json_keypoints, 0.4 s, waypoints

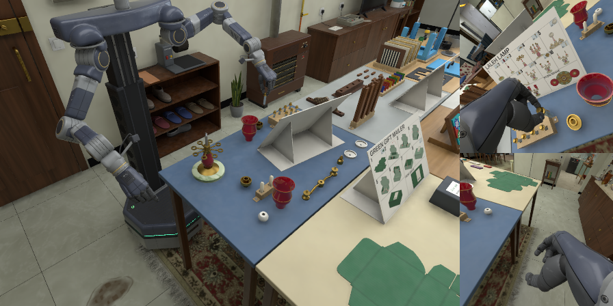R 547 -360 153, 7 40 -91, 98 -20 -1, 24, tips 15 19 124, 15 74 125, 7 44 74, -10 40 66, -21 39 59. L 463 420 216, 1 1 -100, -100 7 -1, 1, tips 15 -35 124, 16 -58 125, 7 -45 64, -10 -42 57, -22 -41 52. Base. Camera 1230 -719 917, -52 58 -63, 75 66 0
{"right": {"points": [538.7, -407.7, 262.8, 525.7, -355.5, 153.2, 569.2, -364.4, 152.8], "thumb": [14.7, 19.2, 124.3], "index": [15.2, 73.7, 125.1], "middle": [6.5, 43.6, 73.8], "ring": [-10.0, 40.4, 66.0], "little": [-21.1, 39.5, 59.3]}, "left": {"points": [461.5, 418.0, 335.9, 452.3, 420.4, 215.8, 473.6, 418.9, 216.0], "thumb": [14.9, -35.1, 123.8], "index": [15.9, -57.8, 125.1], "middle": [6.6, -45.0, 63.7], "ring": [-10.1, -41.7, 56.8], "little": [-21.6, -41.0, 51.9]}, "base": [0.0, 0.0, 0.000]}

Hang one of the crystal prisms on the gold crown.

{"right": {"points": [539.1, -407.7, 262.4, 526.3, -355.4, 152.9, 569.4, -364.3, 152.5], "thumb": [14.8, 19.2, 124.2], "index": [15.2, 74.3, 124.9], "middle": [6.5, 43.2, 73.7], "ring": [-10.0, 40.5, 65.3], "little": [-20.9, 39.5, 59.4]}, "left": {"points": [437.0, 320.8, 356.6, 429.1, 324.4, 236.5, 448.0, 317.8, 236.7], "thumb": [17.0, -49.7, 118.5], "index": [18.9, -43.3, 120.0], "middle": [6.6, -45.2, 63.2], "ring": [-10.5, -42.1, 56.5], "little": [-21.6, -42.0, 50.9]}, "base": [-0.2, 0.1, 0.000]}
